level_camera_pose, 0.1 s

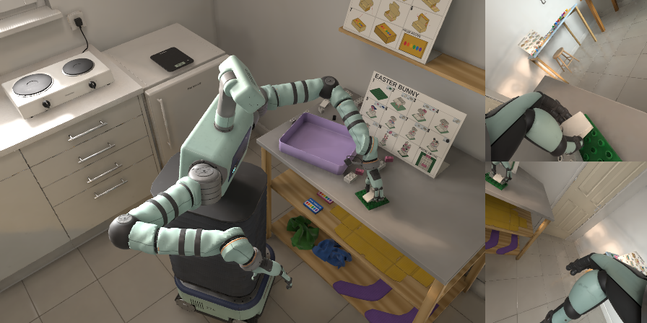R 30 1086 624, 0 100 0, 98 0 -19, 81, tips 13 -10 103, 18 89 104, 3 90 105. L 439 1248 1073, 0 100 1, -40 -1 92, 27, tips 13 -18 104, 17 -58 105, 3 -58 105. Base. Camera 1298, -3 70 72, 100 5 0
R507771406500600500598500481081t500500500i500500500m500500500 L610812518500600501460499592027t500500500i500500500m500500500 B500500500

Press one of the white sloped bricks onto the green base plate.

L610812518500600501460499592013t500489498i500507498m500503499
